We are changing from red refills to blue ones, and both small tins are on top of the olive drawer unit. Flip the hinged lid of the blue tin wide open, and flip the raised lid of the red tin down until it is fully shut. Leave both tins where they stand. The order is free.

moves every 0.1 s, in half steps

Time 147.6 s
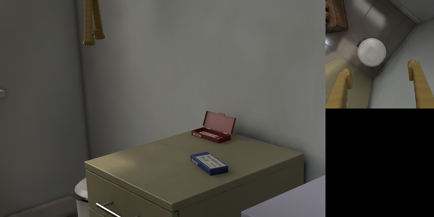C515 R433567760500600500512500599140

R500500500500500500482
R514500488500502500500
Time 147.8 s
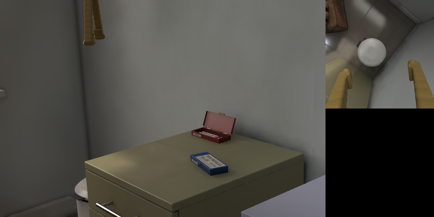C515 R433567760500600500512500599140

R535498470502508499500
R560498450503512500500
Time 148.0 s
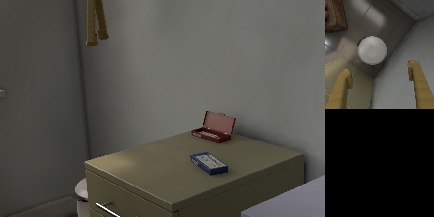C515 R438566755500600501516499599137

R581500434503516500500
R590502424503518500500
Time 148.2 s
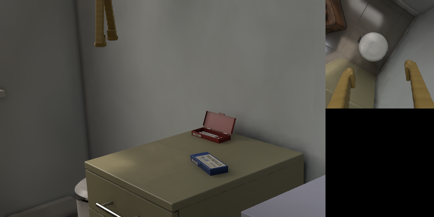C515 R448567747499600503523498597122

R591502422503518497500
R593504421503518497500
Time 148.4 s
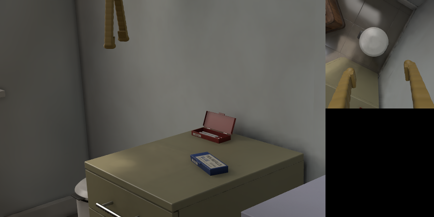C515 R458567739500600505529496596122

R594504422502518499500
R593508424502518499500
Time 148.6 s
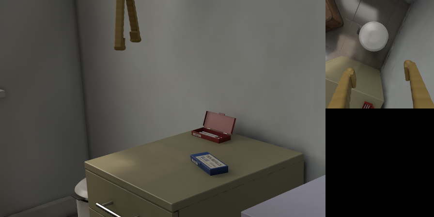C515 R469568730499600506536495593122

R591510422500518497500
R591510422502518496500
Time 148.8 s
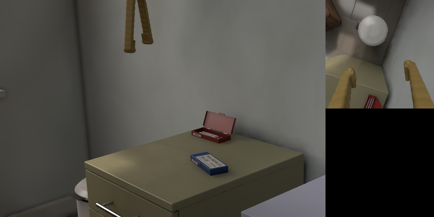C515 R479569721500600507542494590122

R593514424502518496500
R591520422502520499500
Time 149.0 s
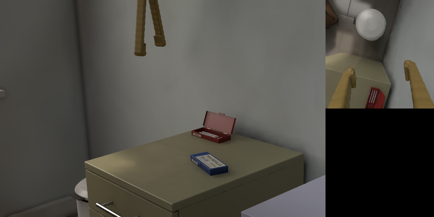C515 R489571713501600508549492587122

R591522425502520499500
R591526425502518496500
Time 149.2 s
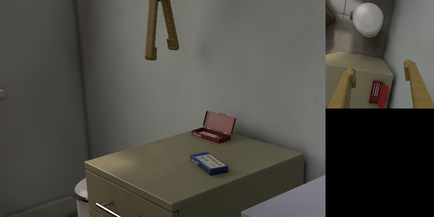C515 R499573704501600510555491583122

R588530425502518496500
R588538428503518497500
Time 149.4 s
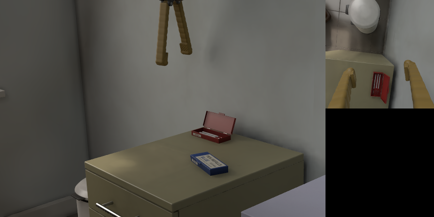C515 R509577696502599511561490579122

R587546429503518497500
R581554432503518497500
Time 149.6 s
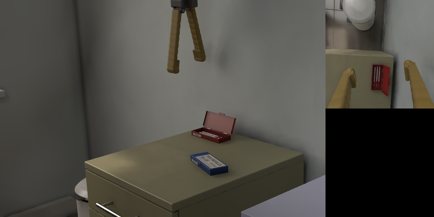C515 R519583688503599512566489574122

R576564435502518496500
R569580445502518496500
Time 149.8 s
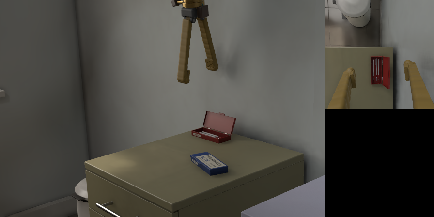C515 R527590681504599513571488569122

R557592455503518497500
R540586467502516499500
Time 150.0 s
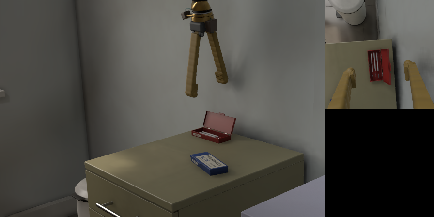C515 R533601676505599514576487564122

R523566480500512497500
R511538491500508497500
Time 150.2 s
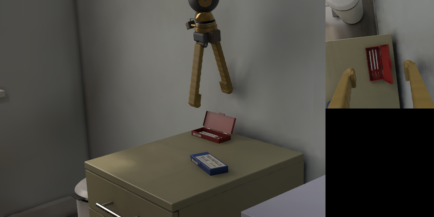C515 R535607674506599514578487561122

R503516497
hold
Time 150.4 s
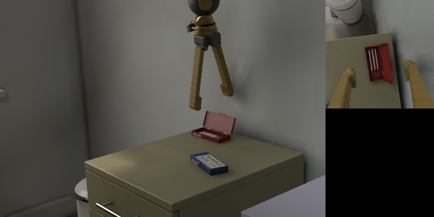C515 R535608674506599514578486560122

R498498501
hold
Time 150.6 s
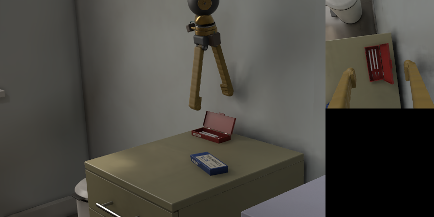C515 R535608674506599514578486561122

hold
R502516499503500497500
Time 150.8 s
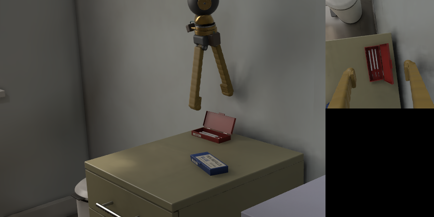C515 R535609674507599514578486561122

R503534500506500498500
R505552503507498496500
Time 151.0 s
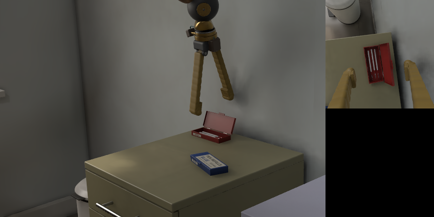C515 R535613674508598517578484560122

R507564508510498496500
R506570510512498495500
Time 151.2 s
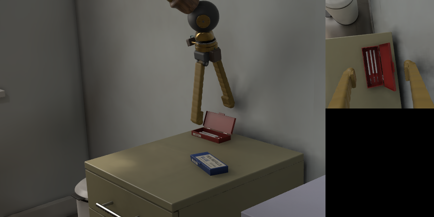C515 R536621675509597521577480560122

R509564513512498495500
R506552513509498495500
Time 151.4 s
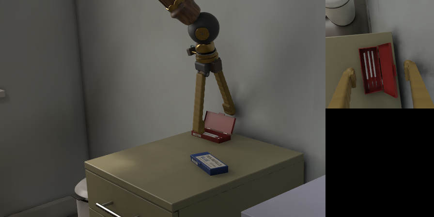C515 R537628677510596525577477560122

R502534509507500496487
R500514503506500495500
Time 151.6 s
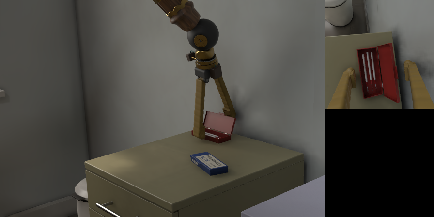C515 R537631678511596527576474559122

R497502497506500492474
R495494494508500491500
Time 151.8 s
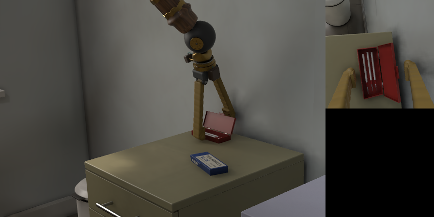C515 R537631677515594529575470559122

R488494492508500491461
R486492491511500488500
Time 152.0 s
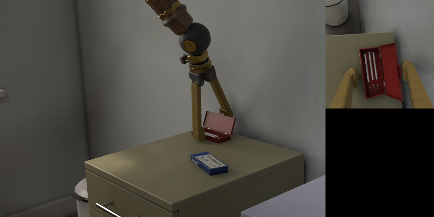C515 R536630676519593532574465558109

R486492491512500487460
R485496489512500487466
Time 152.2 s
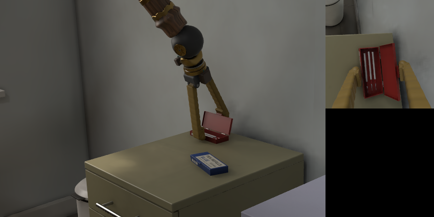C515 R534630675524590537572458556092

R487498488509500486490
R487500488509500486490
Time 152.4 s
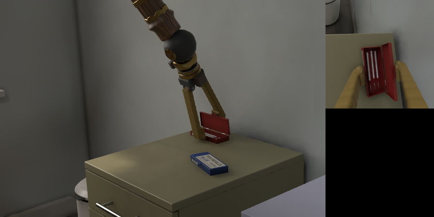C515 R533630674529587540569452554073

R486498491509500489469
R491492492500500500500
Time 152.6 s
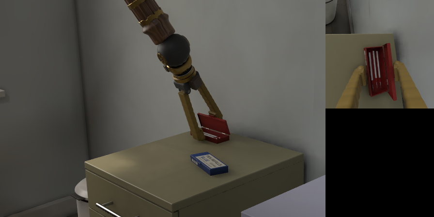C515 R531629672531585542568449553071

R493484495492498512500
R493482495486498518469
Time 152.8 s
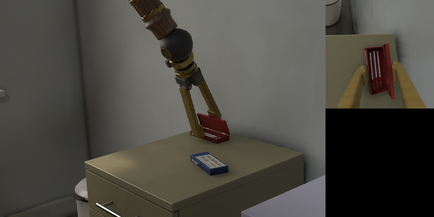C515 R531627672526588539570455555057

R491486492482500521500
R492488494481500524500
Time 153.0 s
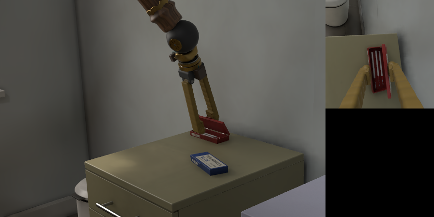C515 R529626671519593533573465558040

R491492492480500526486
R489498491478500527500
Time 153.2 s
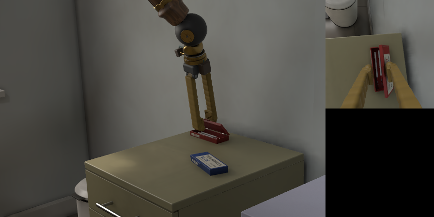C515 R528625671509596526576476560030

R488504489477500528500
R487508488477500528500
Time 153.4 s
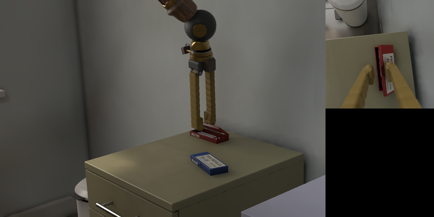C515 R527626669499598517578490562030

R487512488480500526500
R488514489483500520500
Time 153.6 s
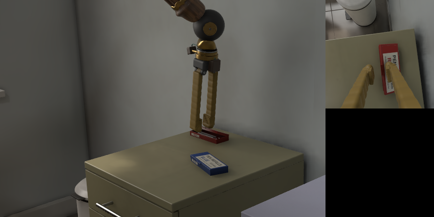C515 R526627668490599510579502562030

R489516494489500512500
R495520497494500505500
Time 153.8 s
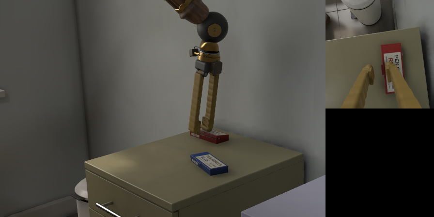C515 R525629667486599507578507562030

R499518498498500501500
R500516500
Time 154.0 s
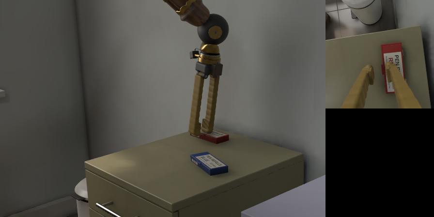C515 R525631667486599507578507562030

R500514500
hold
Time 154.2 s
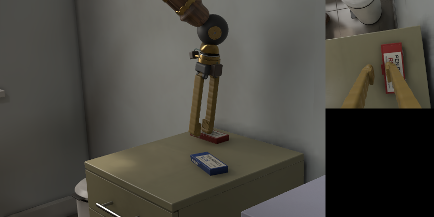C515 R525631667487599507578506562030

hold
R497494500
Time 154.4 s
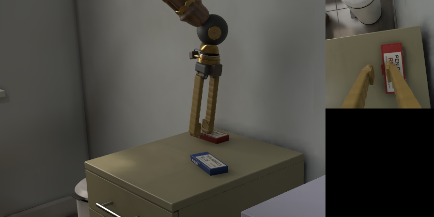C515 R525631667487599507578506562030

R497478497498500501540
R501464477499504498540
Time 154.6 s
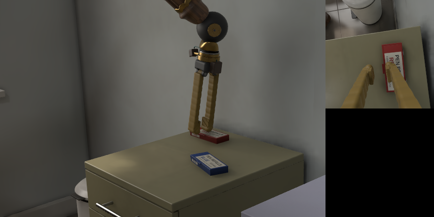C515 R524628666487599506579507561030

R503460452500508494540
R505466418501512492540
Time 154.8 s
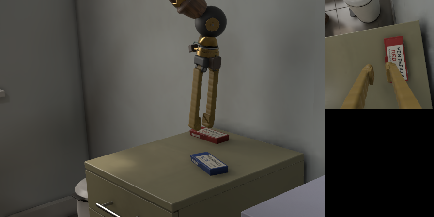C515 R525624660490599507581504558031

R504476390499514490540
R507482377498516489540
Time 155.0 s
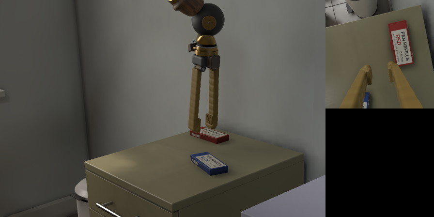C515 R526621646494600508585501553045

R507490374495516488538
R507496374495516488500
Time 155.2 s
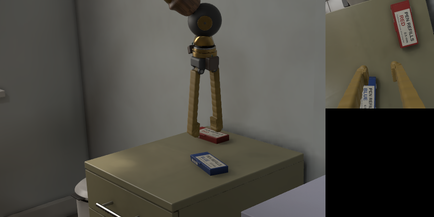C515 R526621632499600507588498548062

R507498374498516489500
R505506376498516489500
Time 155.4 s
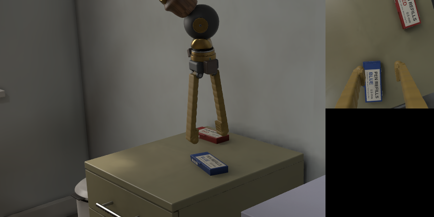C515 R527621618504600507590494542078

R506510380495516488500
R505512405495512491500
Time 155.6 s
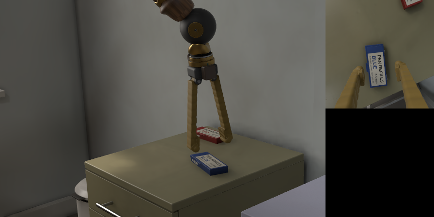C515 R528622605508600506592490537078

R501512438496508493500
R500508470
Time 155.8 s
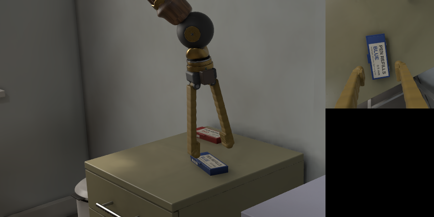C515 R528624600511599505593488535078

R501502492
hold
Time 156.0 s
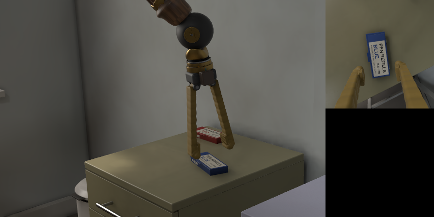C515 R528624599511599504593489535078

hold
R503522503500502500492
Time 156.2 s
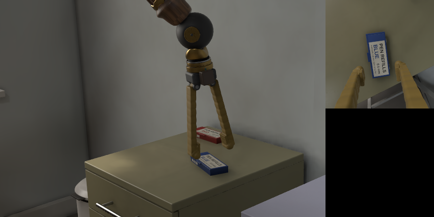C515 R528624600511599504593488535078

R505546503
R504556505500500500500
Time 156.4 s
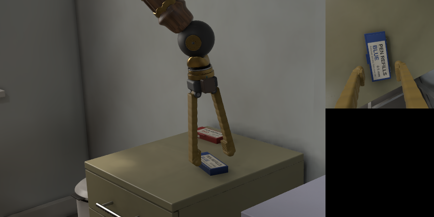C515 R528630600510599504593489534077

R503550503
R500530500
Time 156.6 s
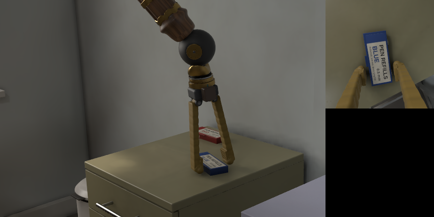C515 R528635600510599504593489534070

hold
R500504500500500500500
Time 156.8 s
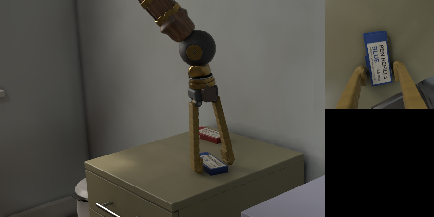C515 R528635600510599504593489535070

hold
hold
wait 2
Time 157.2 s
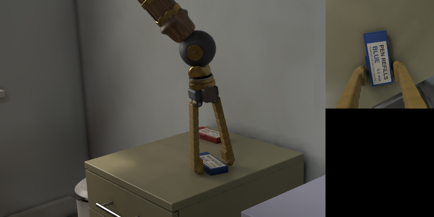C515 R528635600510599504593489534070

R500502500
R503504500500500497474
hold
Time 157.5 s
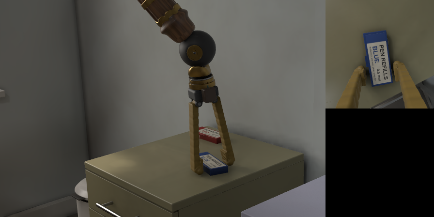C515 R529635600510599504593489534071

hold
hold
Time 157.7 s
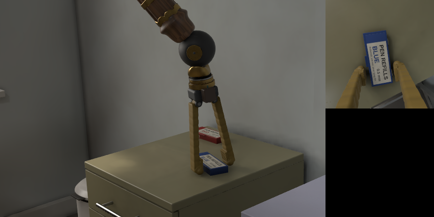C515 R529635600510599504593489534070

hold
hold
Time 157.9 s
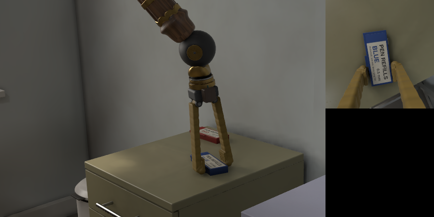C515 R529635600510599504593489534056

hold
hold
